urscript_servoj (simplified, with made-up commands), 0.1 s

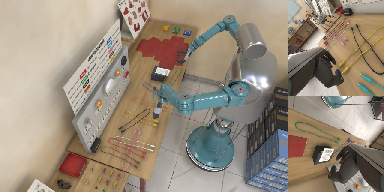R joints 101 59 -113 117 60 -30 -79, 536 -198 207, 92 7 -39, -32 69 -64, 13, tips 17 27 107, 18 67 108, 6 44 75. L joints 97 41 -120 94 72 -85 149, 483 322 84, 1 -14 -99, 1 -99 14, 12, tips 17 -28 106, 18 -66 108, 6 -44 74. Torso joints 358. Base. Camera 209 1148 1329, 27 -58 -77, -90 -43 0
right: servoj([1.7699, 1.0242, -1.9774, 2.0419, 1.0429, -0.5279, -1.3802])
right: rq_move(221)
right: set_thumb([0.017, 0.027, 0.107])
right: set_index([0.018, 0.067, 0.108])
right: set_middle([0.006, 0.044, 0.075])
left: servoj([1.6844, 0.7174, -2.0968, 1.6321, 1.2585, -1.4756, 2.5923])
left: rq_move(223)
left: set_thumb([0.017, -0.028, 0.106])
left: set_index([0.018, -0.066, 0.108])
left: set_middle([0.006, -0.044, 0.074])
set_torso([0.358])
set_base([0.000, 0.000, 0.0000])

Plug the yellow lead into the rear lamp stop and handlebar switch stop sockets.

right: servoj([1.7694, 1.0268, -1.9753, 2.0487, 1.0351, -0.5319, -1.3733])
right: rq_move(220)
left: servoj([1.6854, 0.7211, -2.0976, 1.6363, 1.2572, -1.4759, 2.5927])
left: rq_move(222)
left: set_thumb([0.018, -0.028, 0.106])
left: set_middle([0.007, -0.044, 0.075])
set_base([0.013, -0.009, 0.0779])
